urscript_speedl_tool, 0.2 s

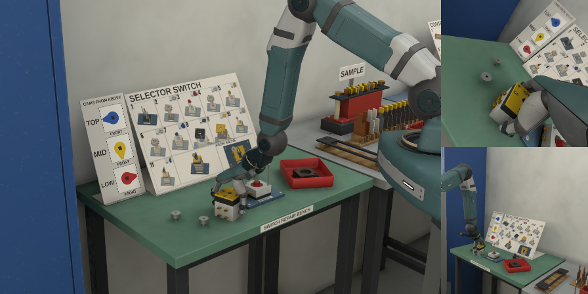R 28 735 1484, 0 100 0, -82 0 58, 53, tips 15 12 125, 24 80 125, 7 80 125. Base. Camera 757, 0 36 93, 100 0 0

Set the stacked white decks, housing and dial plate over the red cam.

speedl(in_tool([0.000, 0.000, -0.048, 0.00, 0.00, 0.00]), a=5)
rq_move(153)
set_thumb([0.000, 0.000, 0.000])
set_index([0.000, 0.000, 0.000])
set_middle([0.000, 0.000, 0.000])
set_base([0.000, 0.000, 0.00])
